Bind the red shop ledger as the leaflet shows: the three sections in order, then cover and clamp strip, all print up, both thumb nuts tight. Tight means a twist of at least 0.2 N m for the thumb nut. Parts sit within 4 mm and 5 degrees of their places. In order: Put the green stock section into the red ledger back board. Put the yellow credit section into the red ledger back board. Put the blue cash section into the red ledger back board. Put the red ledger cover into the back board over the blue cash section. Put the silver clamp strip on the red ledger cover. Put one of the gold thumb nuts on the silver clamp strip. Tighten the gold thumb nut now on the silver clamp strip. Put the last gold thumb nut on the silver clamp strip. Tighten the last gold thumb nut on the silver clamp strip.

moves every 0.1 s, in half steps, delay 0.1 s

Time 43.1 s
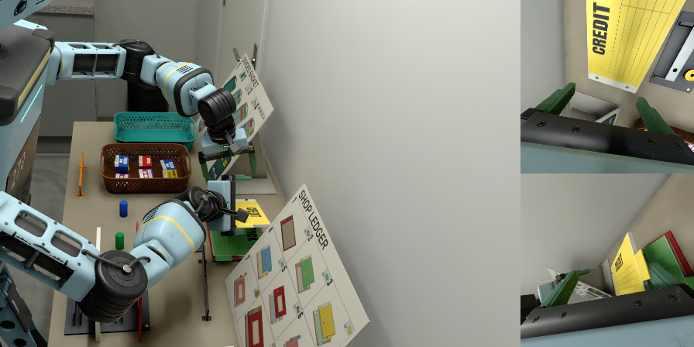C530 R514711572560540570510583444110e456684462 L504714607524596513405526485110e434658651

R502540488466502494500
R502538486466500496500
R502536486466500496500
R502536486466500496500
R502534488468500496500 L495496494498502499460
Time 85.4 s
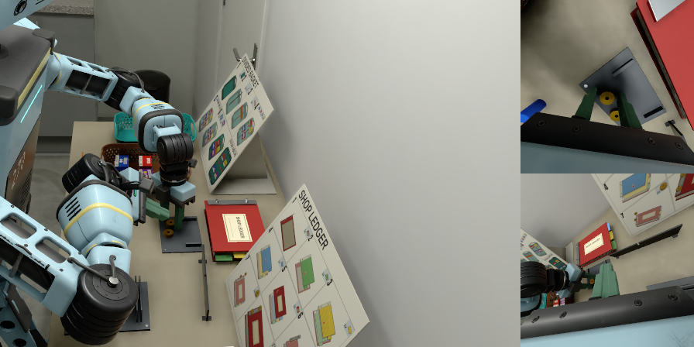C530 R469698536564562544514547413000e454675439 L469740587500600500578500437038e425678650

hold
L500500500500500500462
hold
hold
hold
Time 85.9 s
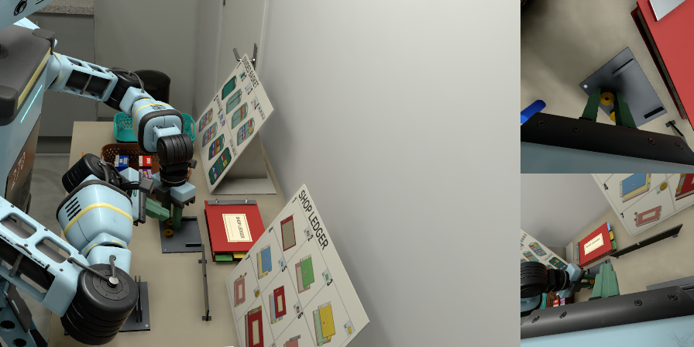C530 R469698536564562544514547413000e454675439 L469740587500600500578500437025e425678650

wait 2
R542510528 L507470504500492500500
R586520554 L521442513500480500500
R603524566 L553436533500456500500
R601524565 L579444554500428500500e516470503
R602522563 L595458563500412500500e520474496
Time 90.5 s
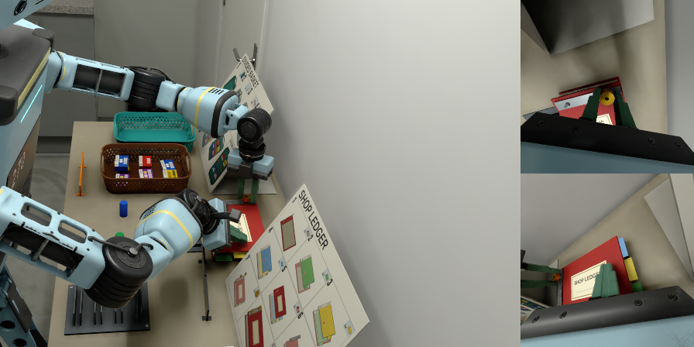C530 R514731565565562544514547413000e456684469 L515731611500600500585500447025e442669636

L498502499501618498500
L498502499501618498500e503488505
L498500499500618500500
L497500501500618500500
L497500501501618498500
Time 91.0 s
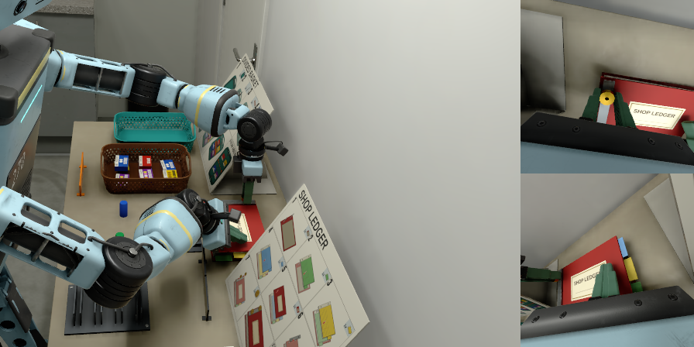C530 R514731565565562544514547413000e456684469 L515731611500600500490500401025e443667636

L499500502501618498500
L499500502503618499500e503488503
L499500504503618499500
L501500504503610499510
L501500504503572499500
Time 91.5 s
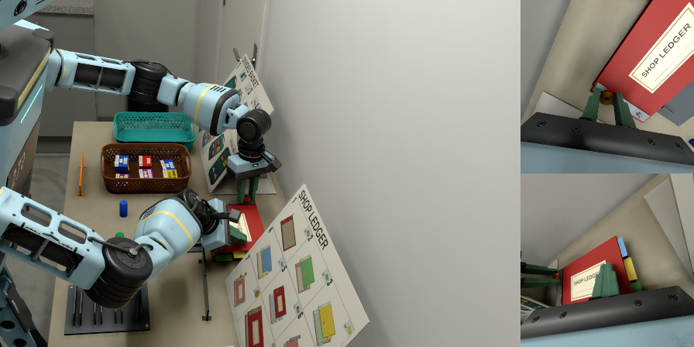C530 R514731565565562544514547413000e456684469 L515731611500600500407500463027e443665637

L501500503500522500500
L502500501500458500500
L500500500500408500500e500500500
L500500500500386500500
L502498501500382500500
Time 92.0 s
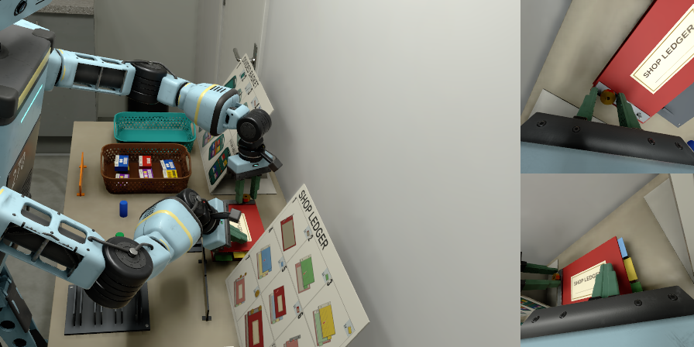C530 R514730565565562544514547413000e456684469 L515731611500600500432500427035e443665637

L501502498499380502500
L500500500499380502500
L500500500500382500500e499504502
L500500500500382500500
L500500500500382500500
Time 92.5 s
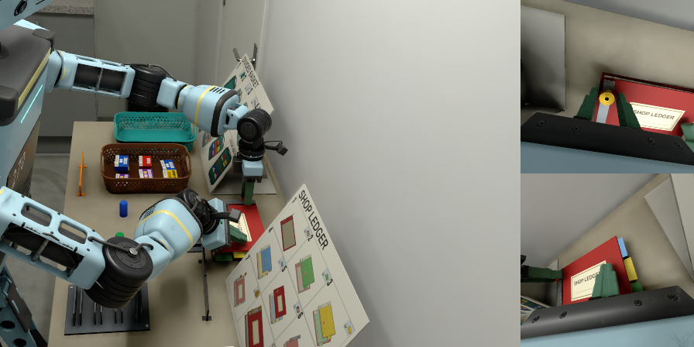C530 R514731566565562544514547413000e456684469 L515731611500600500537500407035e443668636

L501498498500382500500
L498500499500382500500e499506497
L500500500498382499500
L500500500498382499500
L500504500499382502500e499508496
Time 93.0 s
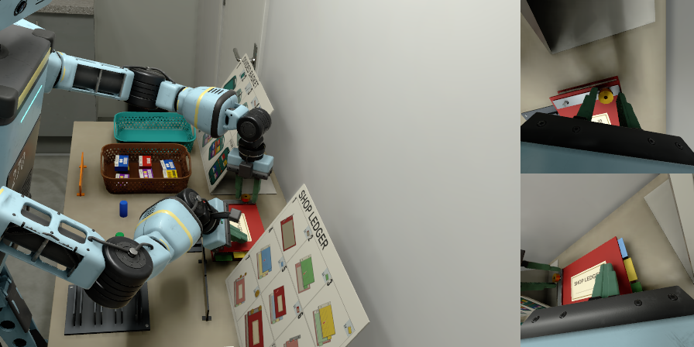C530 R514731565565562544514547413000e456684469 L515731611500600500600500492035e442671636

L500500500499382502500
L500498500500390500465
R500500500 L500500500500428500500
L500500500500478500500
L500500500500542500500
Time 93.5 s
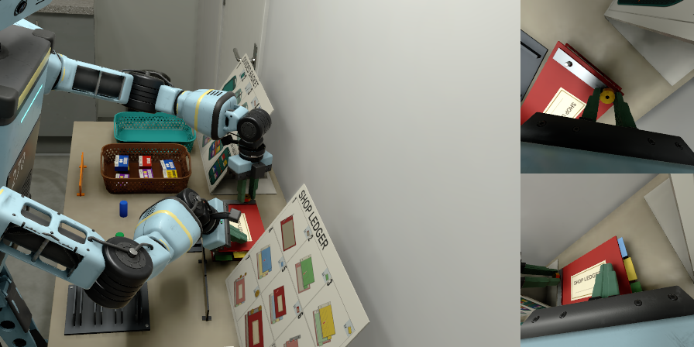C530 R514731566565562544514547413000e456684469 L515731611500600500578500562025e442672635

L500500500500594500500e503488505
L500500500501614498500
L502500501501618498500
L502500501500618500500
L502500501501618498500e503486503
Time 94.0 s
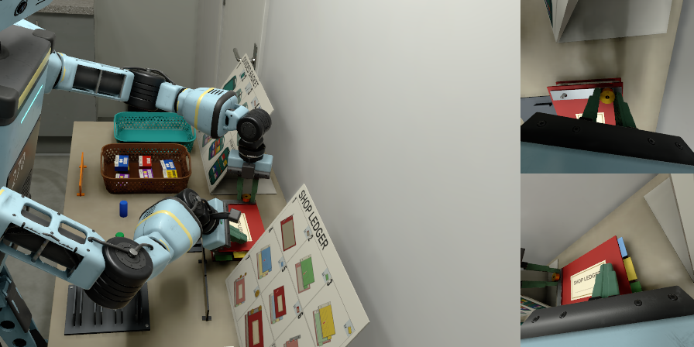C530 R514731566565562544514547413000e456684469 L515731611500600500590500456025e442670636

L500500500501618498500
L500500500501618498500
L500500500501618498500
L500500500500618500500
L500500500500618500500e504488501
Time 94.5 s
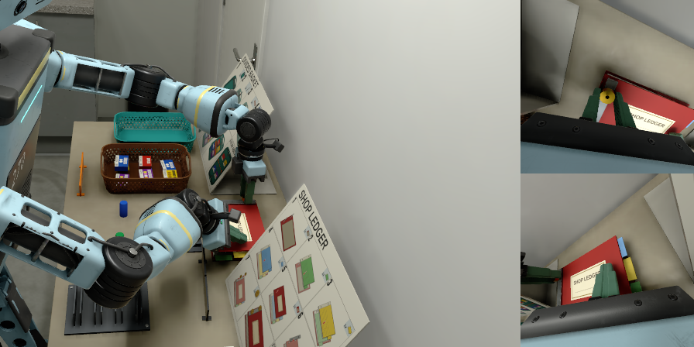C530 R514731566565562544514547413000e456684469 L515731611500600500512500401025e442668636

L500500500501618498500
L500500500501618498500
L501500498500618500500
L501500498500618500500e504490501
L501500498501610498500
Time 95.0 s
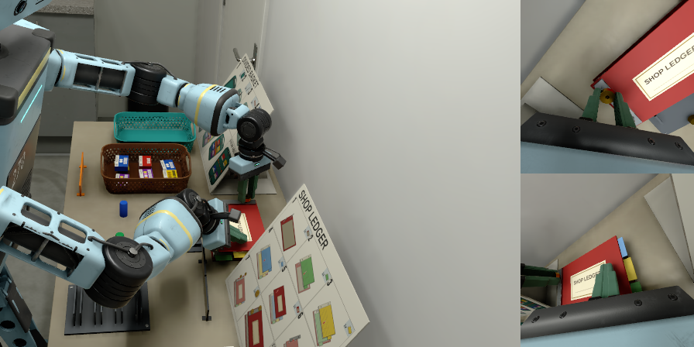C530 R514731566565562544514547413000e456684469 L515731611500600500416500445025e443665637

L500500500501570498500
hold
L500500500500504500500
hold
hold
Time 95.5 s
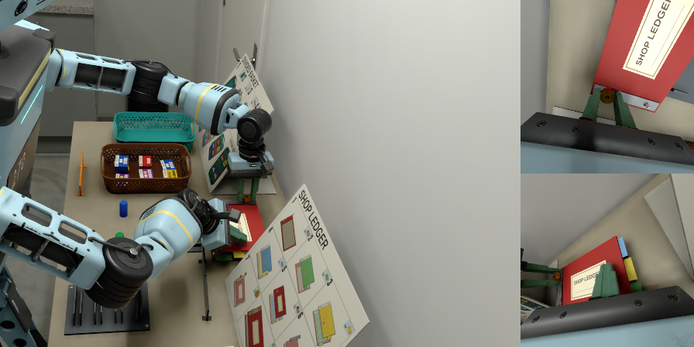C530 R514731566565562544514547413000e456684469 L515731611500600500404500474025e443665637

L500500500500502500510
L500500500500496500500
L500500500500454500500
L500500500500408500500
L500500500500386500500e498502499
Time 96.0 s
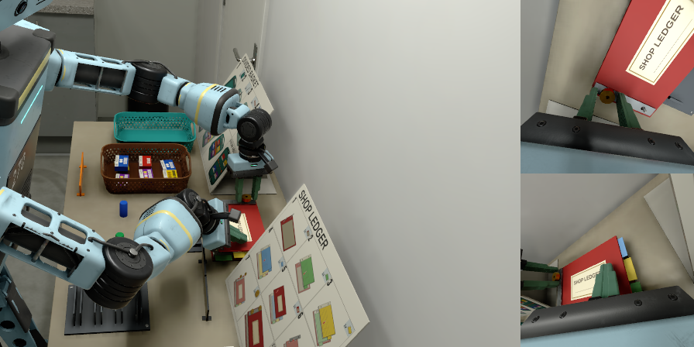C530 R514731566565562544514547413000e456684469 L515731611500600500418500443035e443666637

L500500500500382500500
L500500500499382502500
L498504499499382502500
L500500500500382500500e500504500
L500500500500382500500
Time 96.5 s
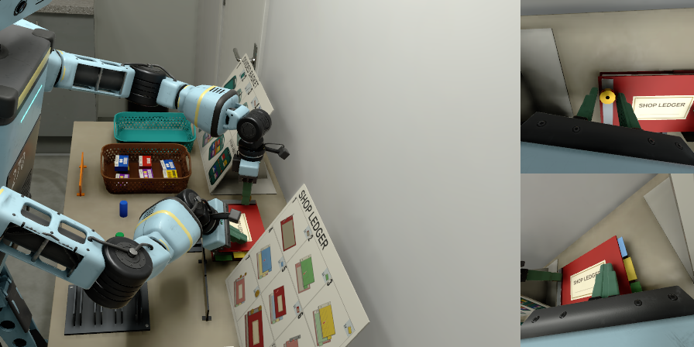C530 R514731566565562544514547413000e456684469 L515731611500600500526500403035e443667637

L500500500500382500500
L501500498499382502500
L501500498497382501500e499506497
L500500500500382500500
L499500502500380500500
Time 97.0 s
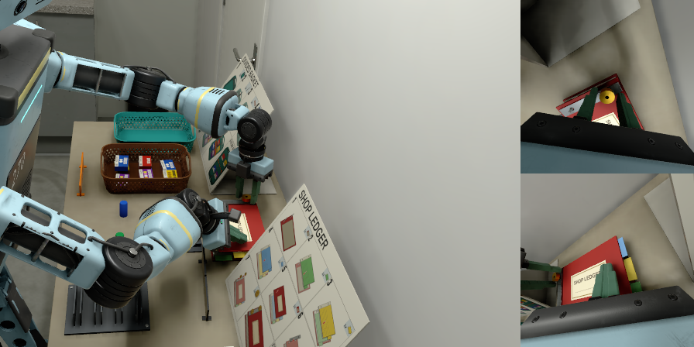C530 R514731566565562544514547413000e456684469 L515731611500600500598500480035e442669636

L500500500500380500500
L500500500500382500500e498508499
L500500500500392500465
L500500500500428500500
L500500500500478500500
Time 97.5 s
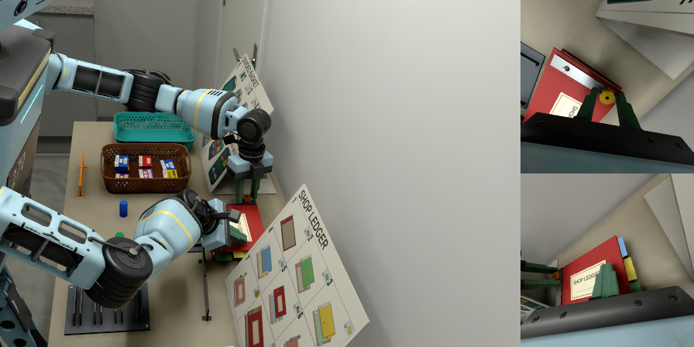C530 R514731566565562544514547413000e456684469 L515731611500600500579500562025e442672635

L500500500500542500500
L500500500500594500500
L500500500500614500500e503486505
L500500500500618500500
L500500500500618500500
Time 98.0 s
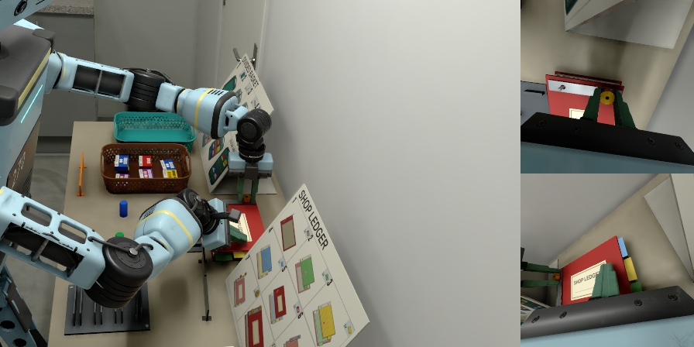C530 R514731566565562544514547413000e456684469 L515731611500600500599500489023e442670636

L500500500501618498500
L500500500501618498500e501488504
L500500500501618498500
L500500500501618498500
L500500500500618500500
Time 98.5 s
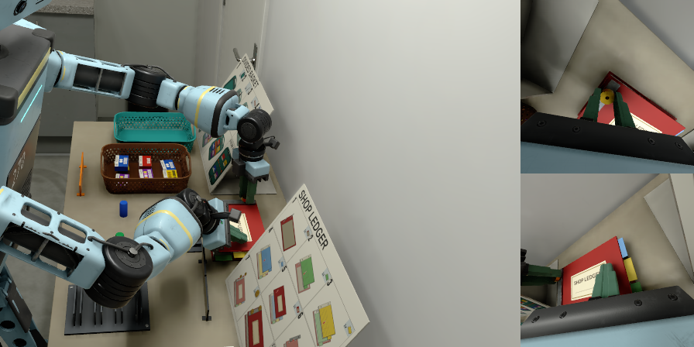C530 R514731565565562544514547413000e456684469 L515731611500600500534500406023e443668636

L500500500500618500500e503488505
L500500500501618498500
L500500500501618498500
L500500500501618498500
L499500502500618500500
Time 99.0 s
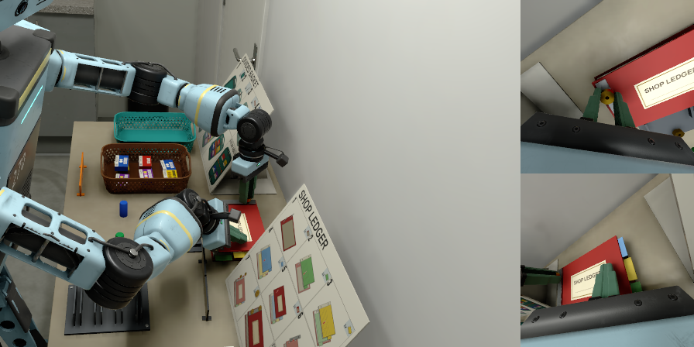C530 R514731566565562544514547413000e456684469 L515731611500600500431500428023e443666637

L499500502501612498511e501490503
L499500502501574498500
L500500500500520500500
L500502500500458500500
L501500498500408500500
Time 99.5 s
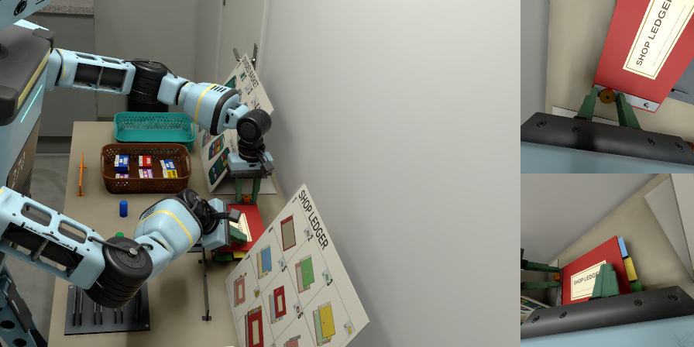C530 R514731566565562544514547413000e456684469 L515731611500600500408500461034e443665637

L500498500499386502500
L500500500499382502500e501502498
L500502500500382500500
L500500500500382500500
L500500500499382502500
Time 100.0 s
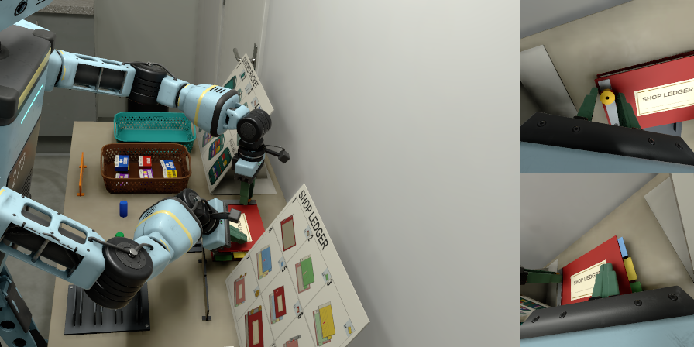C530 R514731566565562544514547413000e456684469 L515731611500600500504500400034e443667637

L500500500499382502500e499504497
L500500500500382500500
L500500500500382500500
L501500498500382500500
L500500500500382500500e498506499
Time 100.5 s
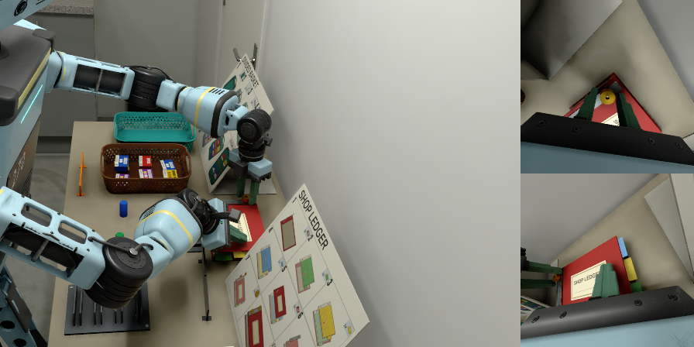C530 R514731566565562544514547413000e456684469 L515731611500600500586500449034e442670636

L500500500498382499500
L500500500498382499500
L500500500499382502500
L500500500499390502466e499506496
L500500500500428500500
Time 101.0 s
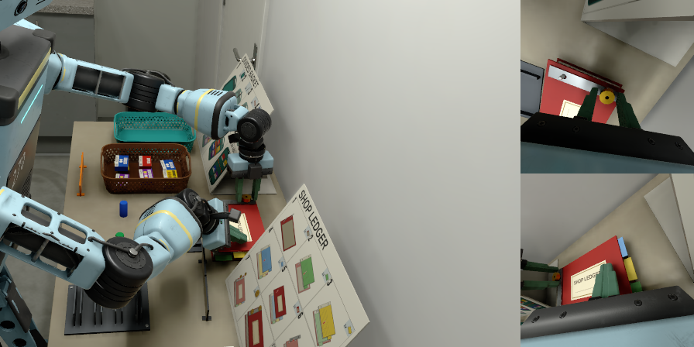C530 R514731566565562544514547413000e456684469 L515731611500600500585500553033e442672635

L500500500500478500500
L500500500500542500500
L500500500501592498500
L500500500501614498500
L500500500501620498500e503486505
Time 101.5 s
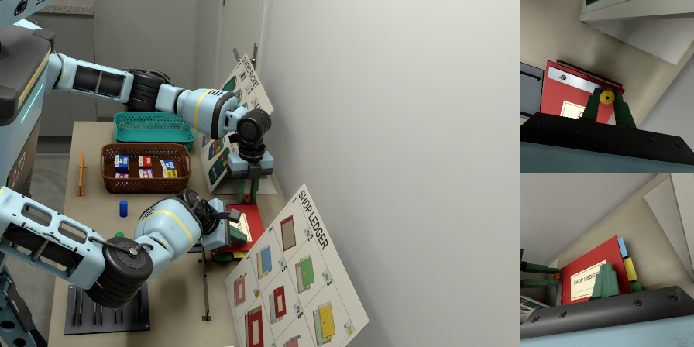C530 R514731566565562544514547413000e456684469 L515731611500600500600500500025e442671635

L500500500501618498500
L500500500503618499500
L500500500501618498500
L500500500500618500500e503488505
L500500500500618500500
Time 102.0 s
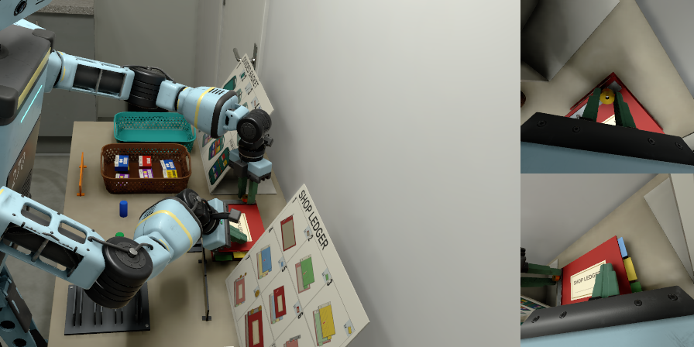C530 R514731566565562544514547413000e456684469 L515731611500600500554500416025e443668636

L500500500501618498500
L500500500501618498500
L500500500500618500500e502490501
L500500500500620500500
L500500500501618498500
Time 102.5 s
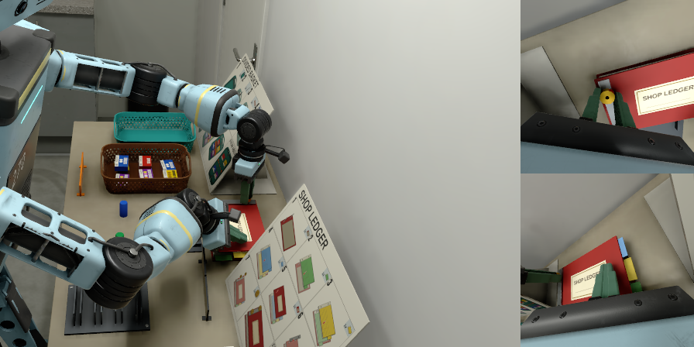C530 R514731566565562544514547413000e456684469 L515731611500600500447500415025e443666637

L500500500501618498500
L500500500501610498500e502490501
L500500500503568499500
hold
L500500500500504500500
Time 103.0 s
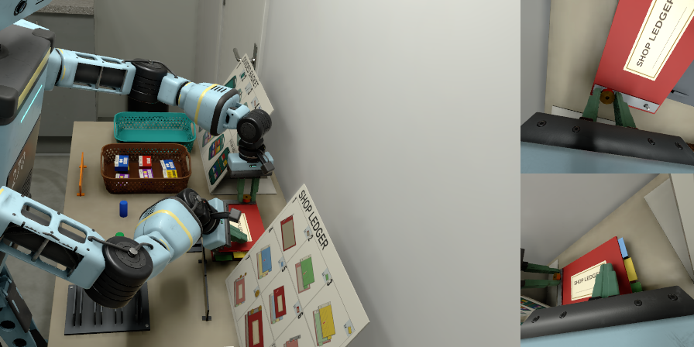C530 R514731566565562544514547413000e456684469 L515731611500600500404500473025e443665637

hold
hold
L500500500500502500510
L500500500500496500500
L500500500500454500500
L500500500500408500500
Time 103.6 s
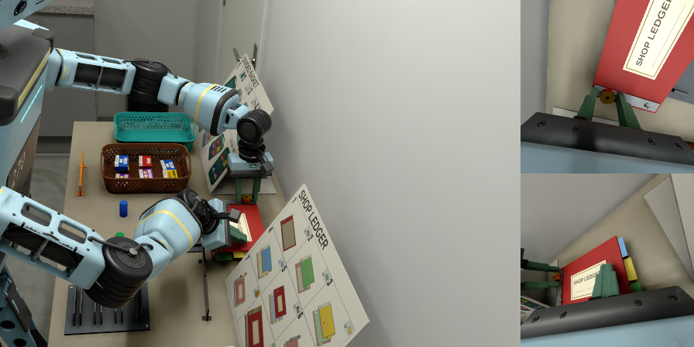C530 R514731566565562544514547413000e456684469 L515731611500600500408500460034e443665637

L500500500500388500500
L500502500499384502500e500502500
L500502500499382502500
L500500500500382500500
L500498500500382500500
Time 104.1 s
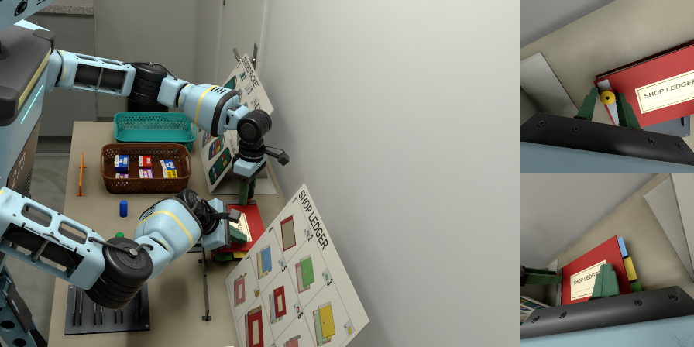C530 R514731566565562544514547413000e456684469 L515732611500600500492500400034e443667637

L500500500498380499500
L500500500498382499500e498504499
L498500499499382502500
L500498500499382502500
L500504500499382502500
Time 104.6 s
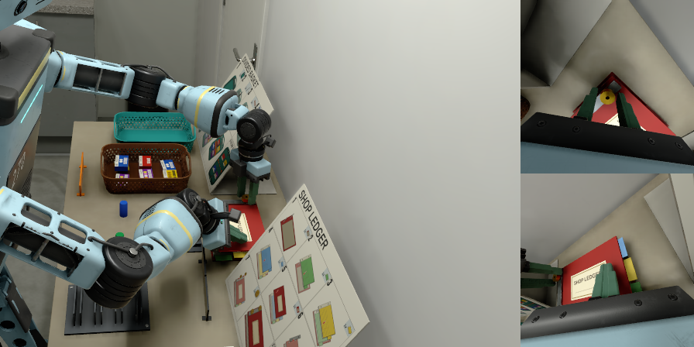C530 R514731566565562544514547413000e456684469 L515731611500600500580500440034e442669636

L502500501500382500500e498506499
L500500500500382500500
L500498500500380500500
L500500500500388500466
L500500500500428500500
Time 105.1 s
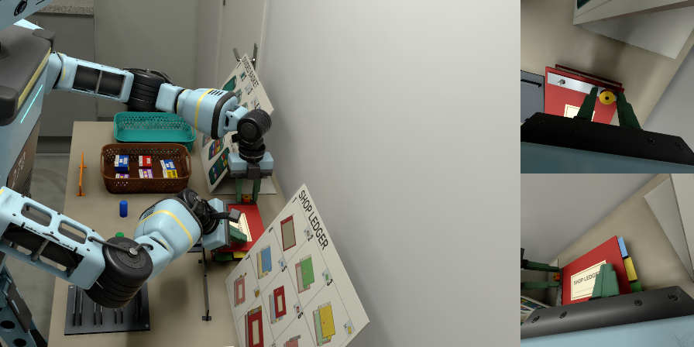C530 R514731566565562544514547413000e456684469 L515731611500600500589500545034e442672635

L500502500500480500500
L500502500500542500500e503490503
L500502500500592500500
L500502500500616500500
L500502500501618498500
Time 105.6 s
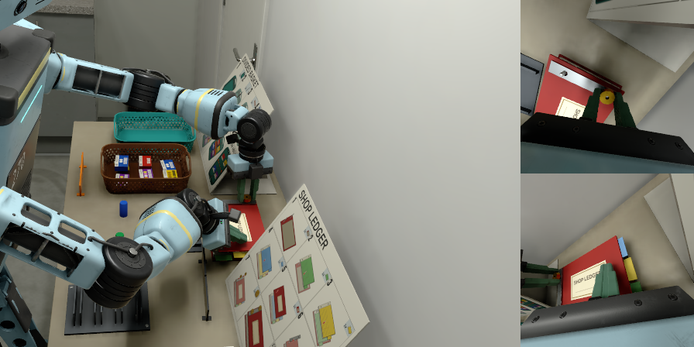C530 R514731566565562544514547413000e456684469 L515731611500600500599500511025e442671635

L498502499501618498500e501488504
L498502499501618498500
L498502499500618500500
L498502499500618500500
L498502499500618500500e503490505
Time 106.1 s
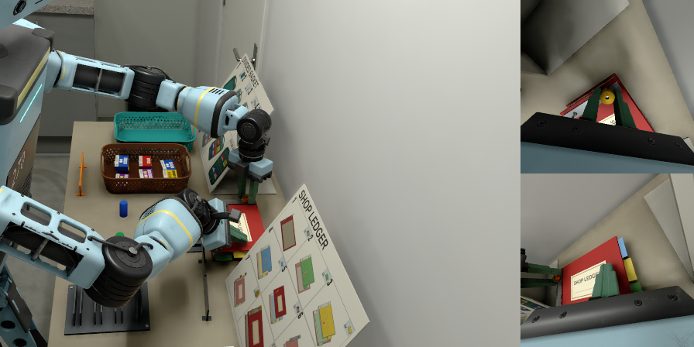C530 R514731565565562543514547413000e456684469 L515731611500600500554500416025e442668636

L498502499500620500500
L498502499501620498500
L498502499501620498500
L498502499502618501500
L498502499502616501500e504488501
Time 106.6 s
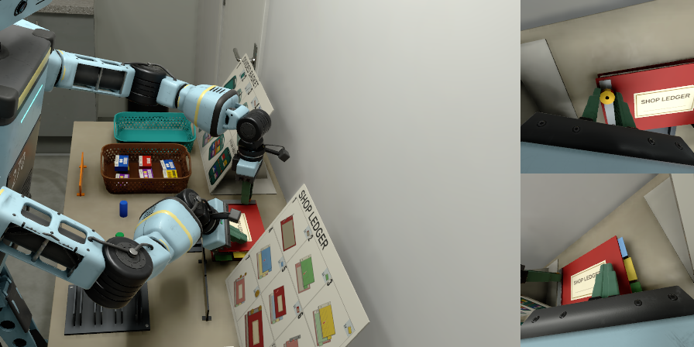C530 R514731566565562544514547413000e456684469 L515731611501600499457500409025e443667637

L500502500503618499500
L499502502501612498510
L499502502500572500500
L500502500500522500500
L501498498501458498500
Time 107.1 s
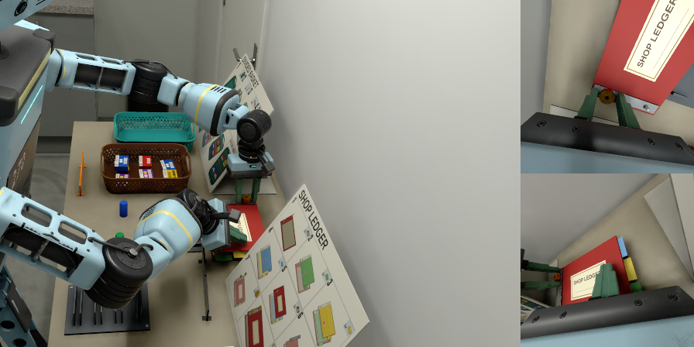C530 R514731566565562544514547413000e456684469 L515732611500600500403500474035e443665637

L500498500500408500500e498500499
L499500502499386502500
L502500501500380500500
L500502500500380500500
L500500500500382500500e500504500
